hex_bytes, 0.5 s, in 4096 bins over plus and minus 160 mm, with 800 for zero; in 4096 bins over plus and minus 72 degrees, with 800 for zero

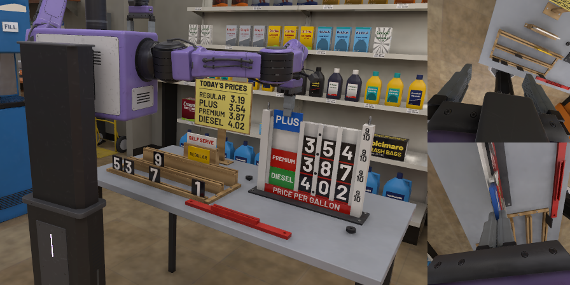R 276 238 1333, 0 100 0, -57 0 -82, 5. L -312 -5 1688, 0 100 0, 91 0 -42, 94. Base. Camera 558, 1 26 97, 100 -4 0

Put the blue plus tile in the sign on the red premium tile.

7FB7FE80E800800800B7E800800800800800800000800800800
